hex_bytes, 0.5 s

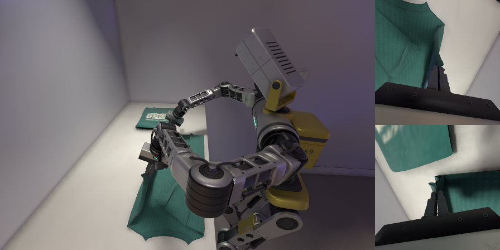R -124 620 1014, -54 84 3, 84 54 -4, 4. L -143 518 515, -37 93 2, -93 -37 6, 2. Base. Camera 685, 1 50 87, 100 -2 0

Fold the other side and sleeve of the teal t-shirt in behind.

7FF80A7F58177EE809F978047D07F67F67FD7FFFD8800800800
